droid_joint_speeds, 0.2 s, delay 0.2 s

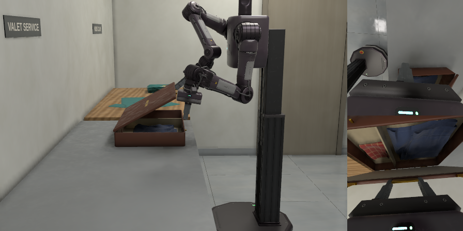R joints 118 -16 -126 125 -78 -35 54, 420 -10 266, 77 0 -64, 0 100 0, 70. L joints 0 -8 36 119 4 -108 -131, 389 396 181, 17 -5 -98, 98 0 17, 0. Torso joints 856. Base. Camera 458 2170 571, -1 -98 -21, -100 1 0

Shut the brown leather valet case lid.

[-0.38, -0.05, -0.08, -0.12, -0.24, -0.20, 0.13, 0.46, 0.00, 0.00, 0.00, 0.00, 0.00, 0.00, 0.00, 1.00, -0.001, 0.000, 0.000, 0.00]
